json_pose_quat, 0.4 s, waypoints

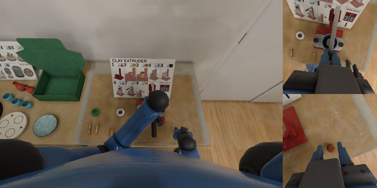R 303 -236 85, 49 -13 -87, -26 -97 0, 43. L 393 -58 295, 38 -1 -93, 0 -100 0, 12. Base. Camera 95 1 940, 48 0 -88, 1 -100 0
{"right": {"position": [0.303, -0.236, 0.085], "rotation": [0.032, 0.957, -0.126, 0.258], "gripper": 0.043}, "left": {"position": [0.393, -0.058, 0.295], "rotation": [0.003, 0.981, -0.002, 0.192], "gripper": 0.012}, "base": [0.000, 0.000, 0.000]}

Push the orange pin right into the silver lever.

{"right": {"position": [0.304, -0.237, 0.064], "gripper": 0.003}, "left": {"position": [0.391, -0.057, 0.278], "rotation": [0.003, 0.983, -0.002, 0.183], "gripper": 0.000}}
